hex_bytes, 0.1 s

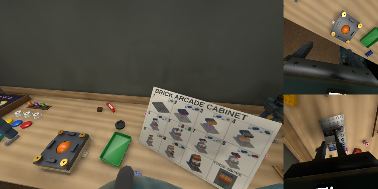R 655 422 327, 0 100 0, -16 0 -99, 30. L -435 254 147, 1 100 1, 99 -1 14, 110. Base. Camera 1356, 0 59 80, 100 0 0

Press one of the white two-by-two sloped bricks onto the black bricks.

8008008008038067F4D11800800800800800800000800800800
